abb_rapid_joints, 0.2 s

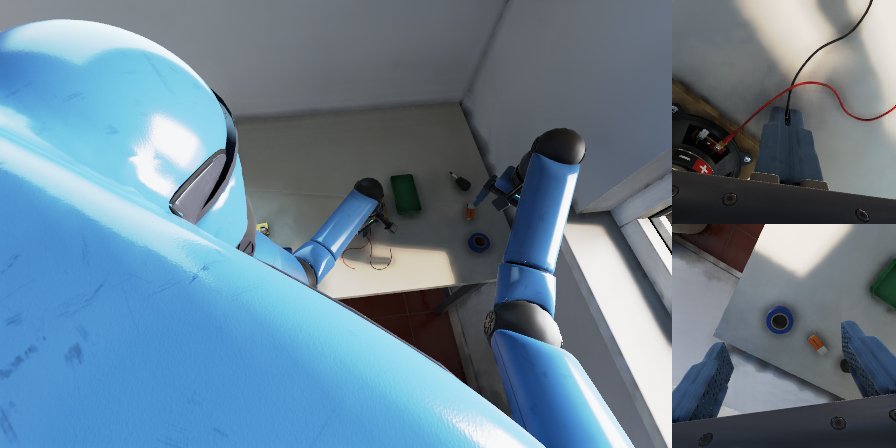R joints -22 39 71 0 -109 22, 606 1 282, 0 0 -100, 0 100 0, 94. L joints 9 6 77 1 -82 73, 458 270 34, 0 -2 -100, -99 15 0, 3. Torso joints 832. Camera 79 43 937, 34 30 -89, 67 -74 0
T_ROB_R: MoveAbsJ [-22.4,38.8,70.5,0.0,-109.3,22.4], vmax, fine, tool0;
T_ROB_R: g_MoveTo 94.0;
T_ROB_L: MoveAbsJ [8.8,5.6,76.5,1.0,-82.3,72.6], vmax, fine, tool0;
T_ROB_L: g_MoveTo 2.5;
Set_torso [831.6];

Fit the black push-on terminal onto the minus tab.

T_ROB_R: MoveAbsJ [-22.4,38.8,70.3,0.0,-109.2,22.4], vmax, fine, tool0;
T_ROB_L: MoveAbsJ [9.4,7.8,78.6,3.4,-89.2,64.3], vmax, fine, tool0;
T_ROB_L: g_MoveTo 0.0;
